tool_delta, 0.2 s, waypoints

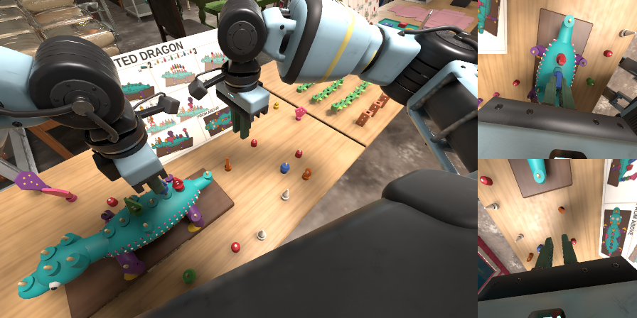R 5 314 324, 1 100 0, -64 1 77, 18. L -158 313 176, 1 100 0, 64 -1 -77, 7. Base. Camera 472, 0 80 60, 100 0 0

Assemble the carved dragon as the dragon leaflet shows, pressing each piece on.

R500500500500500498500 L500499502500500500493 B500500500
